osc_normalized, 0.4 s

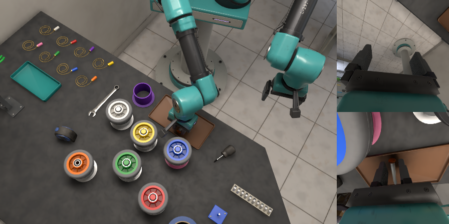R 765 70 35, 8 -3 -100, -34 -94 1, 28. L 642 374 199, 0 0 -100, 0 -100 0, 94. Camera 1170 122 1032, -41 -10 -91, -26 97 1

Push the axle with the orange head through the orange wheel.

[-0.003, 0.000, -0.100, 0.000, 0.000, 0.000, 0.39, 0.000, 0.000, 0.000, 0.000, 0.000, 0.000, -1.00]
